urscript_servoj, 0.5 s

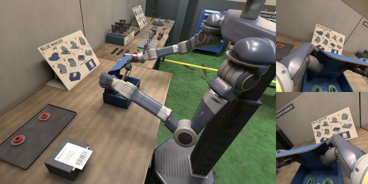R joints 68 56 -101 100 -2 -16 122, 588 -141 1020, 47 77 -43, 89 -41 23, 4, tips 14 28 123, 20 46 124, 5 48 124, -12 51 121, -29 55 110. L joints 24 29 -41 84 60 -36 24, 610 0 1021, 18 -88 -43, -97 -9 -22, 4, tips 13 -30 123, 22 -48 124, 2 -50 124, -13 -54 120, -28 -88 110. Torso joints 621. Base. Camera 379 710 1481, 7 -79 -61, -99 -14 8
servoj([1.1868, 0.9827, -1.7573, 1.7392, -0.0288, -0.2789, 2.1209]) # right
rq_move(244) # right
set_thumb([0.014, 0.028, 0.123]) # right
set_index([0.020, 0.046, 0.124]) # right
set_middle([0.005, 0.048, 0.124]) # right
set_ring([-0.012, 0.051, 0.121]) # right
set_little([-0.029, 0.055, 0.110]) # right
servoj([0.4179, 0.5129, -0.7119, 1.4629, 1.0497, -0.6348, 0.4126]) # left
rq_move(245) # left
set_thumb([0.013, -0.030, 0.123]) # left
set_index([0.022, -0.048, 0.124]) # left
set_middle([0.002, -0.050, 0.124]) # left
set_ring([-0.013, -0.054, 0.120]) # left
set_little([-0.028, -0.088, 0.110]) # left
set_torso([0.621])
set_base([0.000, 0.000, 0.0000])

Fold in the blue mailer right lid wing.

servoj([1.5639, 0.4135, -1.7946, 1.6767, -0.4903, 0.1533, 1.8050]) # right
rq_move(255) # right
set_thumb([0.018, 0.054, 0.114]) # right
set_index([0.019, 0.030, 0.116]) # right
set_middle([0.005, 0.042, 0.121]) # right
set_ring([-0.012, 0.047, 0.119]) # right
set_little([-0.026, 0.050, 0.108]) # right
servoj([0.4353, 0.2762, -0.6495, 1.4230, 1.8189, -0.5061, -0.6959]) # left
rq_move(255) # left
set_thumb([0.015, -0.049, 0.117]) # left
set_index([0.019, -0.037, 0.119]) # left
set_middle([0.005, -0.041, 0.119]) # left
set_ring([-0.013, -0.052, 0.119]) # left
set_little([-0.028, -0.089, 0.110]) # left
set_base([0.000, 0.000, -0.0002])
